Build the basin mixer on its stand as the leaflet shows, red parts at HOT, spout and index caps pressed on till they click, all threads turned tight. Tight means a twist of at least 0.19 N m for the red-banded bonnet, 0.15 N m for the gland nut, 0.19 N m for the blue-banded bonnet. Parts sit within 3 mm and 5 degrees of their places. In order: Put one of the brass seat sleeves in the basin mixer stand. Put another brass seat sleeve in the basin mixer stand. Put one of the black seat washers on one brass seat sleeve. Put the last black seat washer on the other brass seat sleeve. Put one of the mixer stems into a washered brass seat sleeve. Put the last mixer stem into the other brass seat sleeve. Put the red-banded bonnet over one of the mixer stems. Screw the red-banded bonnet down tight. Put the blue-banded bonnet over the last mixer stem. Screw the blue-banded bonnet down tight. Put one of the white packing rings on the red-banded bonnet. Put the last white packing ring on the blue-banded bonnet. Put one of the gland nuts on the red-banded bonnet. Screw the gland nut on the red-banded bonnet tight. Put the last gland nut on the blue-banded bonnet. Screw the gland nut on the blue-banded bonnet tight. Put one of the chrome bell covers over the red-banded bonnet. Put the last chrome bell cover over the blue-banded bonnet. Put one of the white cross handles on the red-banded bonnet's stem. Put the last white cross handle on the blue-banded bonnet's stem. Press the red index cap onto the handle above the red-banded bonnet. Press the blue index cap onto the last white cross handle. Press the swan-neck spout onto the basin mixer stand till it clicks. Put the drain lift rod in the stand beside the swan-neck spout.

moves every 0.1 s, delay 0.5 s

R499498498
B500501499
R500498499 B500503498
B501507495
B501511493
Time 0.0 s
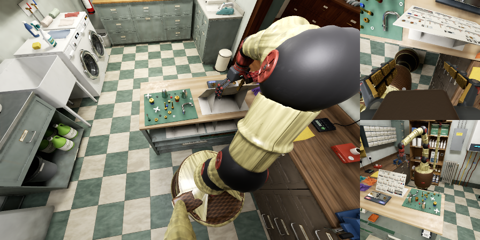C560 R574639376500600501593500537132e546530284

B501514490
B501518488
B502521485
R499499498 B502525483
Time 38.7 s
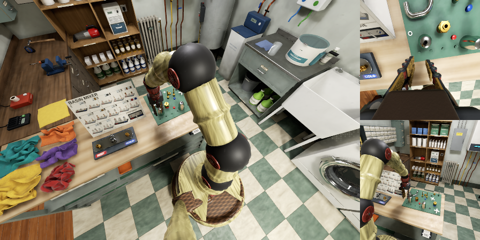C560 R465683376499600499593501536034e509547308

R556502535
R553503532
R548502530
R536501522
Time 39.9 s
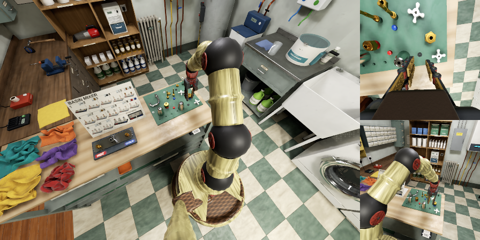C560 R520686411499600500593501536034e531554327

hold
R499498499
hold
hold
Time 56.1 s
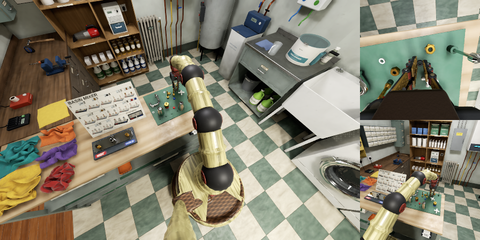C560 R493708455500600500593500536017e516597361

R485442478
R478449470
R471460462
R467470456
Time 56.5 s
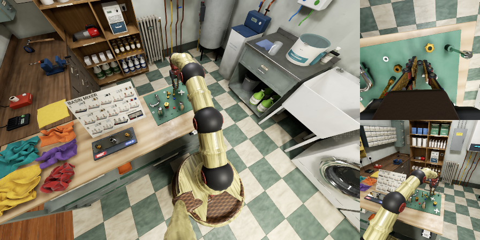C560 R493701454500600500593500536017e516594359

R465481451
R463488449
R463495449
R463500449
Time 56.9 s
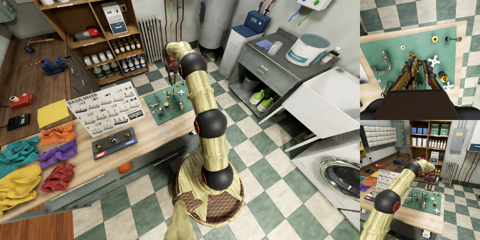C560 R485678445499600501593500536017e514577350

R464504449
R465506450
R465508450
R465510450
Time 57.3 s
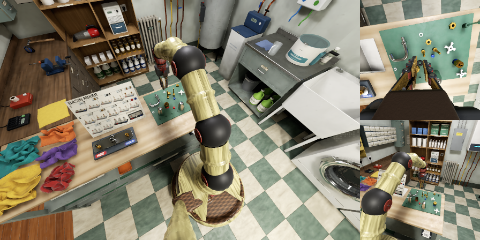C560 R469671424500600501593500536017e509563336

R465510450
R465511450
R465512450
R465512451500500501500
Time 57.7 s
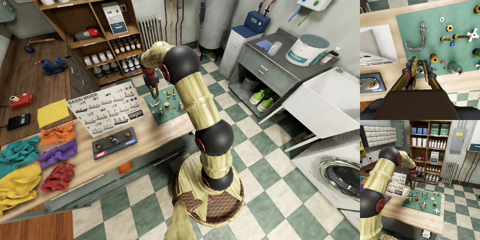C560 R453674403500600500593500536017e503557324

R466512451
R466512451
R465512451
R465511451
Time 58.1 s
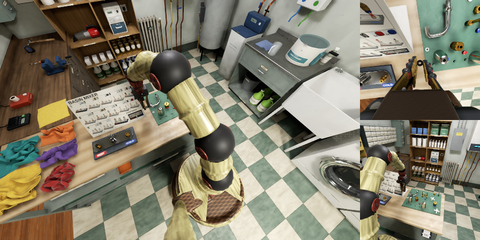C560 R435680379500600500593500536017e494555313

R467508453
R471504458
R479501469
R487499481
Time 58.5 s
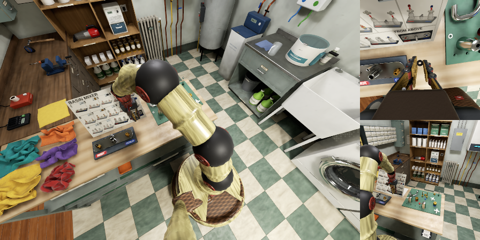C560 R421686360500600501593500536017e489555307

R495498492
R500498498
R501499500500500500500
R501498499
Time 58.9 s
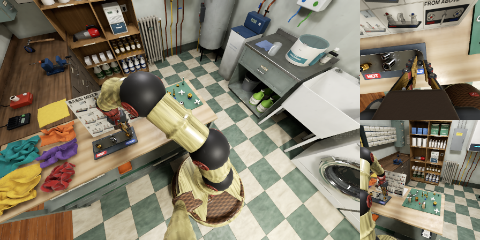C560 R407689341500600501593500536017e481557299

R501498499
hold
hold
R503498500
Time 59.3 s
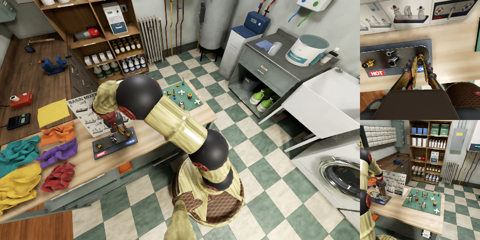C560 R404690338499600500593501536017e479558297

R503497500
hold
hold
hold
R502505500
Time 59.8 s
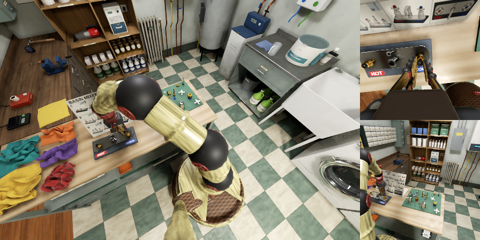C560 R404690338500600500593500536017e479558297

R502511500
R502513499
R501510499
R501507499
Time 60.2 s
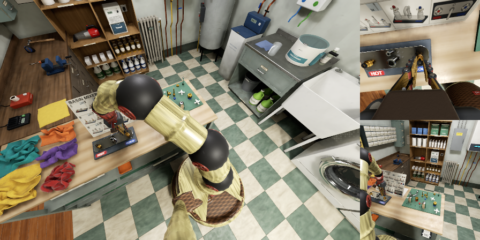C560 R405689338500600500593500536017e479558297

R501504499
hold
hold
R502499500
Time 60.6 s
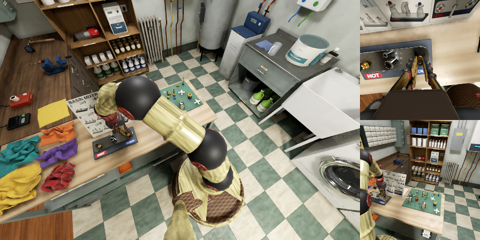C560 R405695338500600500593500536017e477560298

hold
R502499499500500500514
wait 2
Re492501505
hold
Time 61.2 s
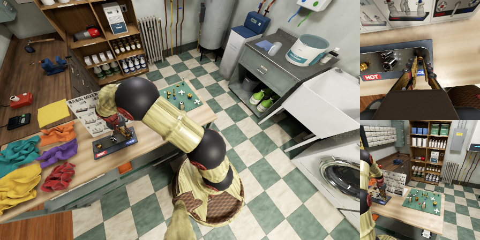C560 R405696338499600500593500536017e476561299

hold
hold
R501497500
hold
hold
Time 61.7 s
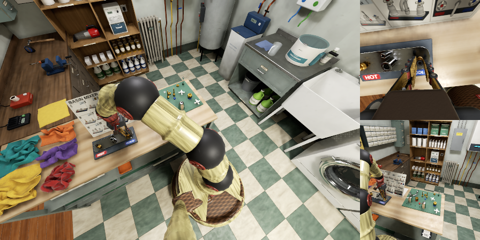C560 R405697338500600500593500536024e476561299

hold
R502490500
R504482503
R511478513
R521480525
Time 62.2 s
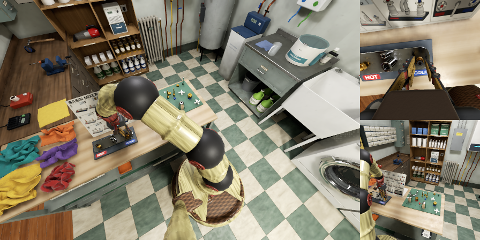C560 R405697338500600500593500536031e476560299

R529483537
R535486544500500500497
R538489547
R538490547
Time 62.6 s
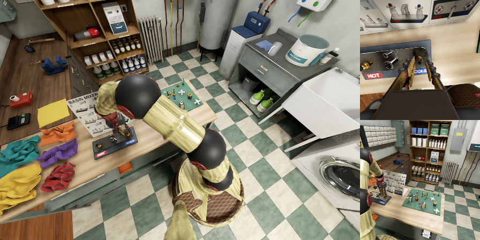C560 R406692339499600500593500537031e478559298

R537491547
R537492547500500499500
R538493547
R538494548
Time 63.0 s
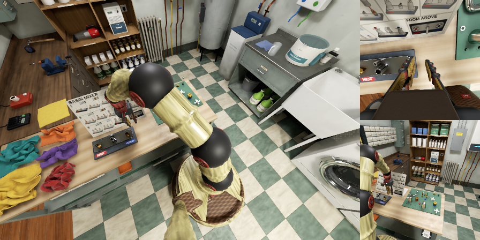C560 R420685359499600500593501536031e488554305

R538495548
R537495548
R538495547
R538496547
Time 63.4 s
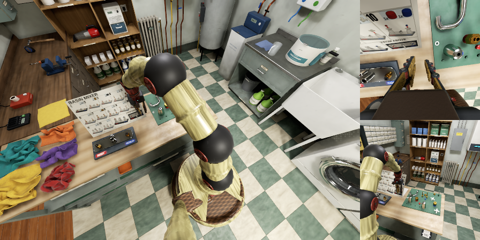C560 R434683377499600499593501536028e493555312

R537496548
R537497547
R535497544
R532498539
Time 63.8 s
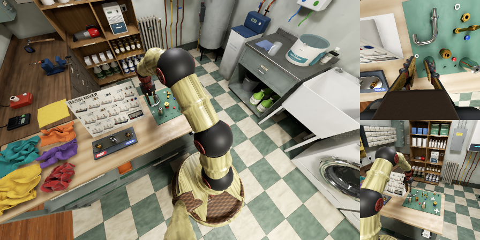C560 R450681398499600499593501536028e500557322

R523498528501500500500
R514498517
R507498507
hold
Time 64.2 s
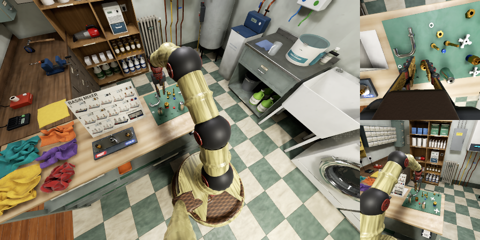C560 R466680418500600499593501537028e506562333

hold
hold
hold
hold
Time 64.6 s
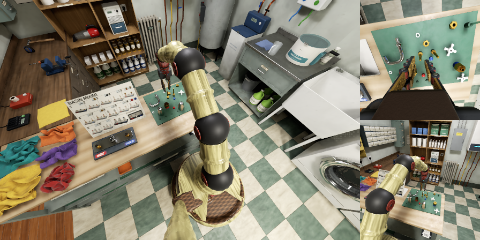C560 R475680429499600499593501537028e510567339

hold
R500498498
hold
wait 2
R501508500
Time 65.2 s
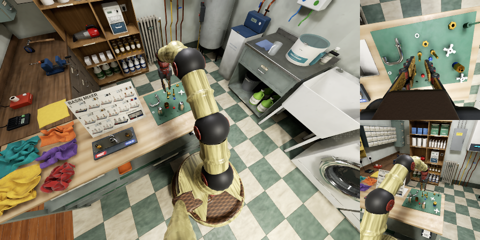C560 R475680430500600500593500537028e510567340

R501518500
R502529499
R502534499
R502534498
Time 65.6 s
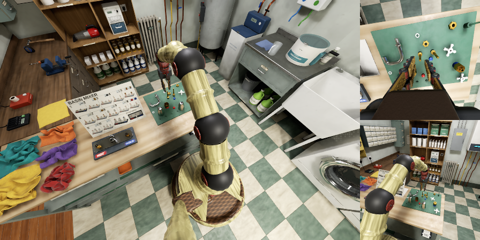C560 R475680429500600500593500537028e510567340

R501528499
R501519499
R501510499
R501503499
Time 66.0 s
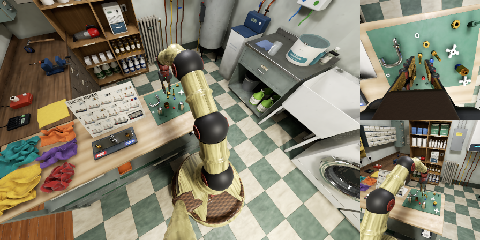C560 R475688430500600500593500536028e509571342

hold
hold
R501498500500500500479
hold
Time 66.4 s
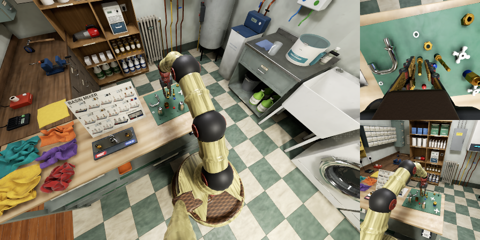C560 R475701429500600499593500536028e508577345

hold
hold
hold
hold
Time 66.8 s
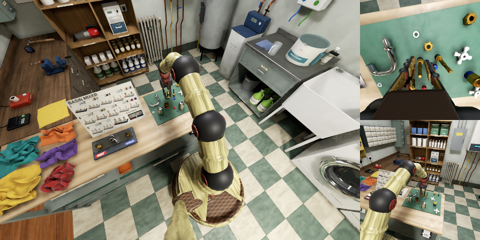C560 R475702429500600500593500536028e507578346

hold
hold
hold
hold
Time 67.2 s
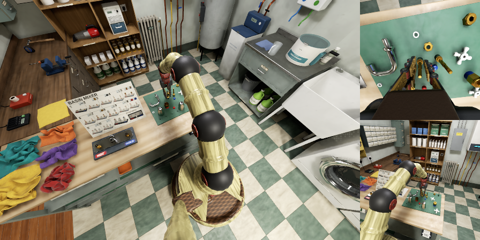C560 R475702430500600500593500536020e507578346

hold
hold
R501488499
R501477498
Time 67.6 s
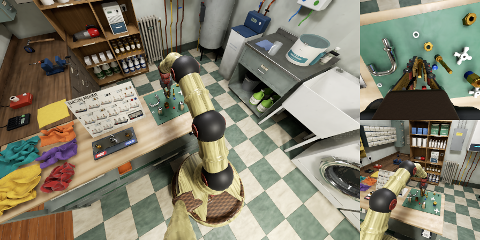C560 R475702430500600500593500536013e507578346

R497473490
R491477479
R481481463500500500500
R472483451
R467486445
